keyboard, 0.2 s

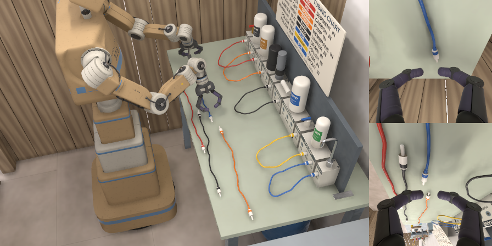R 37 1369 1310, 26 90 -34, 92 -13 37, 26, tips 0 -21 130, 0 21 131. L -54 1370 1737, 11 91 41, -99 13 -3, 26, tips 0 22 130, 0 -21 130. Base. Camera 1428, -5 74 67, 100 7 0

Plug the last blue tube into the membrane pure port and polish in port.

R> a3 f18 s2 k1 e6 j3 L> a3 f18 w2 q6 j3 x1
